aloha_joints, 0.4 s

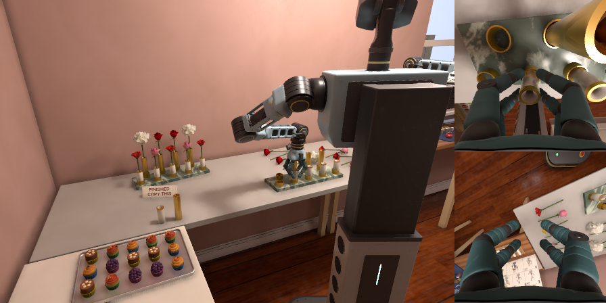R joints 107 65 -102 87 -83 94 111, 502 -389 1135, 0 0 -100, 0 100 0, 32, tips 19 -24 131, 19 24 131, -19 24 131, -19 -24 131. L joints 40 45 -73 111 -129 84 -9, 372 158 864, 0 2 -100, 31 -95 -2, 16, tips 18 16 130, 19 -16 131, -19 -17 130, -19 15 131. Torso joints 809. Base. Camera -831 439 1442, 93 4 -35, 3 -100 -3
[0.700, 0.790, -1.281, 1.935, -2.259, 1.462, -0.157, 0.14, 0.018, 0.016, 0.130, 0.019, -0.016, 0.131, -0.019, -0.017, 0.130, -0.019, 0.015, 0.131, 1.872, 1.135, -1.784, 1.517, -1.449, 1.638, 1.944, 0.29, 0.019, -0.024, 0.131, 0.019, 0.024, 0.131, -0.019, 0.024, 0.131, -0.019, -0.024, 0.131, 0.809, 0.000, 0.000, 0.000]

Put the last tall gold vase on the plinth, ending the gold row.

[0.753, 0.833, -1.230, 2.047, -2.180, 1.561, -0.129, 0.34, 0.018, 0.027, 0.131, 0.019, -0.027, 0.131, -0.019, -0.028, 0.130, -0.019, 0.027, 0.131, 1.872, 1.135, -1.784, 1.518, -1.449, 1.638, 1.944, 0.29, 0.019, -0.023, 0.131, 0.019, 0.024, 0.131, -0.019, 0.024, 0.131, -0.019, -0.024, 0.131, 0.809, 0.000, 0.000, 0.000]
